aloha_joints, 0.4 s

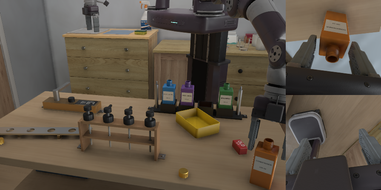R joints 35 19 27 103 0 31 -35, 355 -391 262, 0 0 -100, 0 -100 0, 94. L joints 62 94 -4 30 11 50 -45, 374 716 97, 22 9 -97, -41 91 0, 62. Torso joints 842. Base. Camera 899 999 453, -49 -79 -38, -85 53 -2
[1.088, 1.643, -0.075, 0.517, 0.193, 0.877, -0.778, 0.66, 0.605, 0.328, 0.477, 1.802, 0.000, 0.537, -0.606, 1.00, 0.842, 0.000, 0.000, 0.000]

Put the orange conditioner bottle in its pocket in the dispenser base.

[1.088, 1.665, -0.081, 0.499, 0.194, 0.877, -0.777, 0.66, 0.605, 0.328, 0.477, 1.802, -0.001, 0.536, -0.605, 1.00, 0.842, 0.000, 0.000, 0.000]
